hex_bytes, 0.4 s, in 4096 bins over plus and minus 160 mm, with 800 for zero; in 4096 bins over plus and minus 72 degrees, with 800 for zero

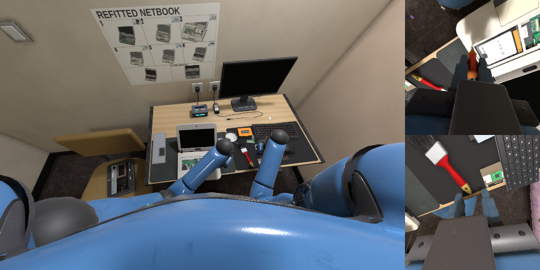R 336 759 289, -1 100 -1, 99 1 -10, 32. L 92 749 239, 0 100 0, -82 0 57, 20. Base. Head -5 60. Camera 1614, 0 87 50, 100 0 0

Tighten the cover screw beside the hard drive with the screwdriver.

800800800800800800A7A7FF8047F7807803304FF9800800800800800
